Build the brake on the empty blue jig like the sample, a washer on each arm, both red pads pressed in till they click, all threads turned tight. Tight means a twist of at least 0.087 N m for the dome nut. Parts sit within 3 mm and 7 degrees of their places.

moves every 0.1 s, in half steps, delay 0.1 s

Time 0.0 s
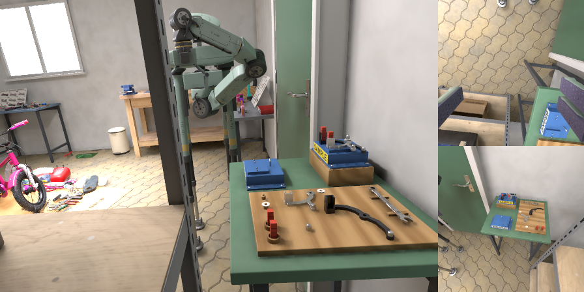C518 R469521503500600500600500510120e537503543

hold
B503499500
B509497500
B519495500
B528493500
B537490500
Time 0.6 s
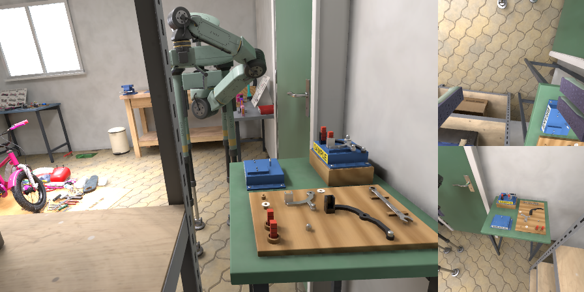C518 R467521496500600500600500510120e536503535

B545487500
B553485500
B558484500
B563483500
B565482500
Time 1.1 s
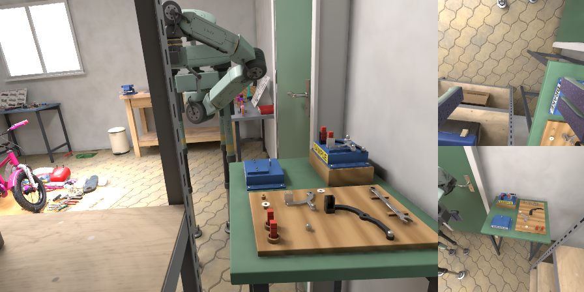C518 R462521463500600500600500510120e531503506

B567481500
B567481500
B566482500
B564483501
B559484501
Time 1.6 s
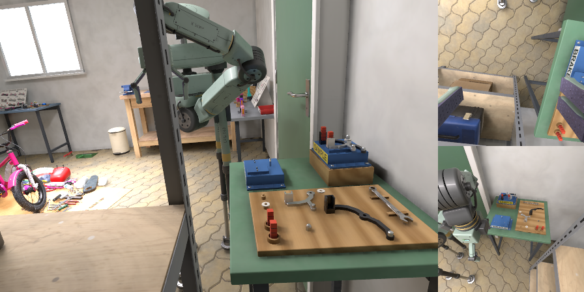C518 R456522430500600500599500510120e525503470

B554485500
B548486500
B542488500
B534491500
B526493500
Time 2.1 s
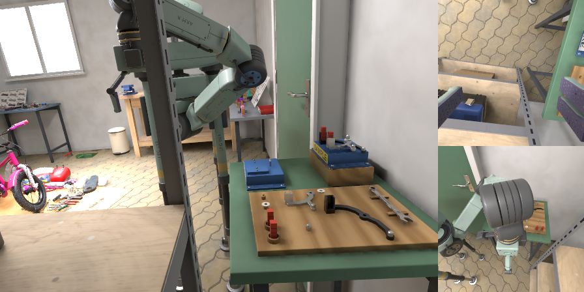C518 R452522405500600500599500510120e520503445

B516496500
hold
hold
hold
hold
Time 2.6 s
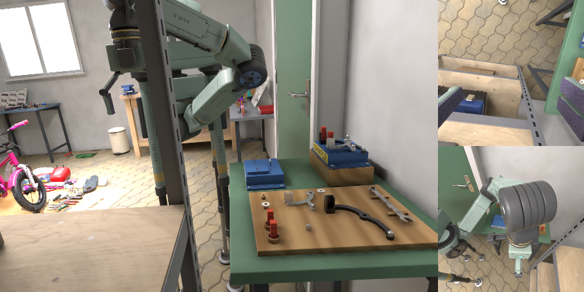C518 R451521401500600500599500510120e520503441

hold
hold
hold
R521506493500492500460
R544512485500480500460
R571518477500466500460
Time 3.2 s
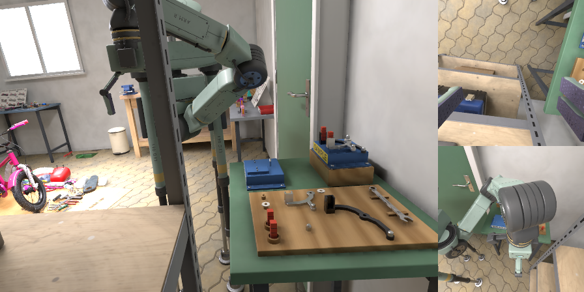C518 R456523400500600500599500516113e522505443

R590524471500454500460
R600526469500442500460e538510551
R601526466500436500460e532504553
R597524467500432498460
R597526467500428498460
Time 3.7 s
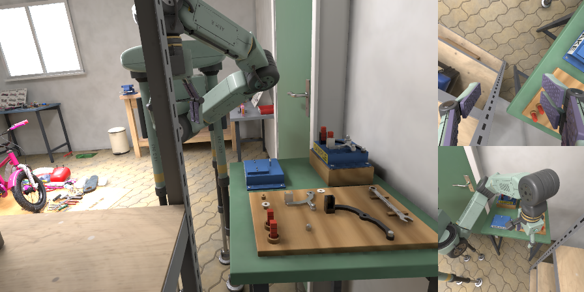C518 R478529392500600500581500559073e531508455

R594526470500428500460
R594524470500426500466
R590522471500426498500
R586522471500428498500
R586522469500426498500e501492516
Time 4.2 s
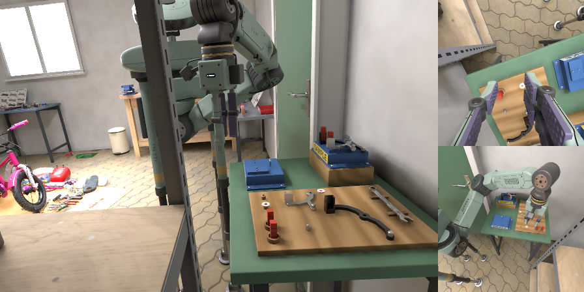C518 R503535384500600501525499597028e534508462

R584522472500426498500e498492511
R584522472498426498500e499494504
R584522472498426498500
R586522471500428498500
R587524469500426500500
